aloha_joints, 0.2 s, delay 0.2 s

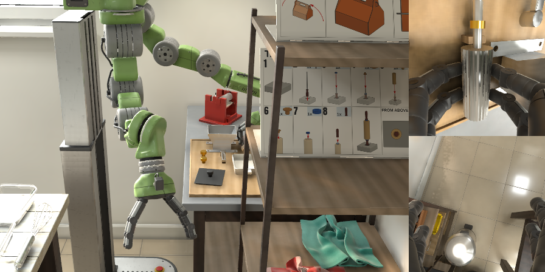R joints 75 4 58 53 148 103 -124, 238 -772 215, 13 -48 -87, -96 -29 1, 126, tips 18 -74 147, 18 74 147, -18 74 147, -18 -74 147. L joints -3 39 24 10 48 -128 49, 516 168 34, -48 -1 -88, -88 -1 48, 28, tips 18 21 145, 18 -23 146, -18 -23 146, -18 22 145. Torso joints 821. Base. Camera 329 -1690 869, 1 92 -40, 100 0 2
[-0.047, 0.685, 0.427, 0.176, 0.837, -2.243, 0.862, 0.22, 0.018, 0.021, 0.145, 0.018, -0.023, 0.146, -0.018, -0.023, 0.146, -0.018, 0.022, 0.145, 1.308, 0.070, 1.017, 0.934, 2.582, 1.806, -2.172, 1.00, 0.018, -0.074, 0.147, 0.018, 0.074, 0.147, -0.018, 0.074, 0.147, -0.018, -0.074, 0.147, 0.821, 0.000, 0.000, 0.000]

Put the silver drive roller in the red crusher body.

[-0.046, 0.664, 0.464, 0.180, 0.858, -2.275, 0.884, 0.11, 0.018, -0.014, 0.126, 0.018, 0.028, 0.112, -0.018, 0.028, 0.112, -0.018, -0.026, 0.114, 1.310, 0.069, 1.014, 0.934, 2.586, 1.801, -2.171, 1.00, 0.018, -0.074, 0.147, 0.018, 0.074, 0.147, -0.018, 0.074, 0.147, -0.018, -0.074, 0.147, 0.823, 0.000, 0.000, 0.000]
